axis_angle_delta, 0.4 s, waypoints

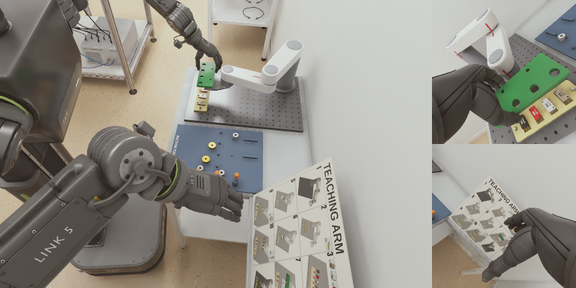R 444 -301 355, 0 -1 -100, 100 0 0, 81, tips 13 -10 103, 18 89 104, 3 90 105, -11 90 102, -24 88 86. L 468 327 129, -1 -7 -100, -98 18 0, 52, tips 13 -7 105, 18 -71 105, 3 -71 105, -12 -71 102, -23 -66 92. Base. Camera 439 -487 807, 5 57 -82, 100 -5 2

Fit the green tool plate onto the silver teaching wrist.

right position: 0.0 0.0 0.0; rotation: 0.85 0.52 0.00 0.3; thumb: 0.0 0.0 0.0
left position: 0.0 0.0 -0.3; rotation: 0.97 0.15 -0.21 2.3; gripper: 3.8; thumb: 0.1 -3.4 -0.7; index: 0.0 2.0 -0.2; middle: 0.0 1.1 -0.2; ring: 0.2 0.4 0.0; little: 0.0 0.0 0.0
base: 0.0 0.0 -0.1
